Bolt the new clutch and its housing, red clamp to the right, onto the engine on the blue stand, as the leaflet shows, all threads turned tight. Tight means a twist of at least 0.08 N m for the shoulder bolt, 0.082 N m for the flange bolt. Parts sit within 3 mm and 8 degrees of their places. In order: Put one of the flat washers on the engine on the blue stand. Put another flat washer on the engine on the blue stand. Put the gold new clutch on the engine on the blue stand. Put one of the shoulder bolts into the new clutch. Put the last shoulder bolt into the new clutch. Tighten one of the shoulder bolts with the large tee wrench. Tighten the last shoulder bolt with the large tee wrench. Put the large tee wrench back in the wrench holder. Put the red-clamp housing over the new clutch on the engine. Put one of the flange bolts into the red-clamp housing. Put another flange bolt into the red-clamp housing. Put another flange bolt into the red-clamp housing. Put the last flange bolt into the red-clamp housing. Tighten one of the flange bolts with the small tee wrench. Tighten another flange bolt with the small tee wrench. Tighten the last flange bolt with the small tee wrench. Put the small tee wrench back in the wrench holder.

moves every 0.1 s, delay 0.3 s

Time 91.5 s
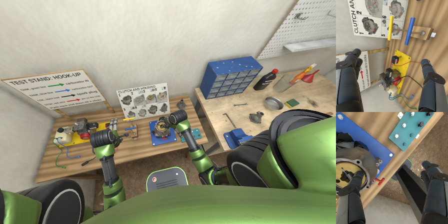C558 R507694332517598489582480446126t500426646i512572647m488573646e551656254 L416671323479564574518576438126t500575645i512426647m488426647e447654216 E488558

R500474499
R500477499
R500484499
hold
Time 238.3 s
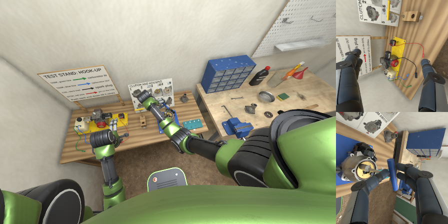C558 R489682383565559548547419535016t500484644i512517647m488517647e517641296 L416671323479564574518577438126t500575645i512426647m488426647e447654216 E488558

R496477492500485500500
R500478490500471500500t500499501i500501500
R504483488500457500500t500498501
R508491487500444500500t500498501
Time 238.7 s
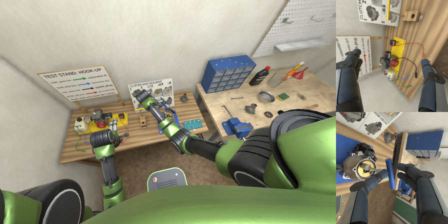C558 R487679381563559550546419537019t500483644i512518647m488519647e517641295 L416671323479564573518576438126t500575645i512426647m488426647e447654215 E488558

R511496487501436500500
R514498489501432500500t500499500
R515499491501430500500t500499500
R515499494501429500500
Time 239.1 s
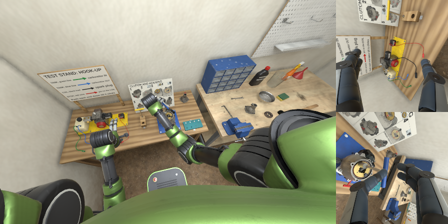C558 R488673379530560575522420555021t500481645i512519647m488519647e526649285 L416671323479564574518576438126t500575645i512426647m488426647e447654216 E488558

R515499497501429500500
R515499500501429500500
R515499503501429500500
R514499506501429500500
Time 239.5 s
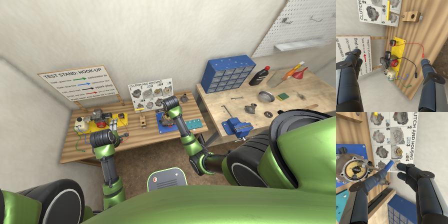C558 R490673377465559573475420554022t500480645i512519647m488519647e541654273 L416671323479564574518577438126t500575645i512426647m488426647e447654216 E488558

R513499509501429500500
R510498511501429500500
R508498512500431500500
R505498510500441500500
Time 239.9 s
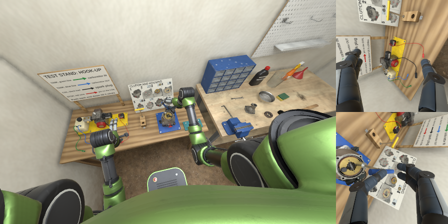C558 R494674377423559524444419518022t500480645i512519647m488519647e544652283 L416671323479564574518576438126t500575645i512426647m488426647e447654216 E488558

R503498507500454500500
R501498503501472500500
hold
hold
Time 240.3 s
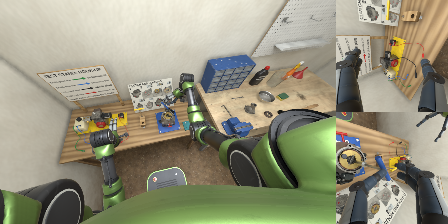C558 R496673380427558464448419474022t500480645i512519647m488519647e541640308 L416671323479564573518576438126t500575645i512426647m488426647e447654215 E488558

hold
hold
hold
R499507499500498499500
